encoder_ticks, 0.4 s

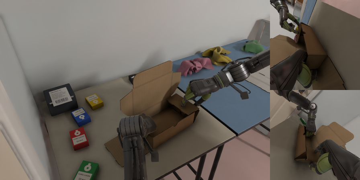R joints 103 37 -126 104 33 1 48, 506 -25 64, 31 31 -90, 26 88 39, 21, tips 16 23 123, 15 74 124, 6 43 68, -10 40 60, -21 40 54. L joints 31 38 -25 101 63 -69 -63, 529 198 1, 49 9 -87, -14 99 2, 0, tips 10 -33 109, 20 -45 105, 7 -46 63, -10 -43 53, -22 -42 50. Torso joints 287. Base. Camera 70 495 616, 69 -42 -59, -54 -84 -3
3220,2471,615,3228,2423,2054,2598,21,16,23,123,15,74,124,6,43,68,-10,40,60,-21,40,54,2398,2484,1759,3200,2767,1267,1326,0,10,-33,109,20,-45,105,7,-46,63,-10,-43,53,-22,-42,50,287,0,0,2048

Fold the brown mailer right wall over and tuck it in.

3284,2358,465,3073,2417,2341,2671,15,15,29,123,16,67,124,6,44,73,-10,40,65,-21,39,59,2393,2476,1756,3164,2788,1268,1310,0,20,-55,94,23,-34,96,6,-45,63,-10,-43,55,-21,-41,51,286,0,0,2048
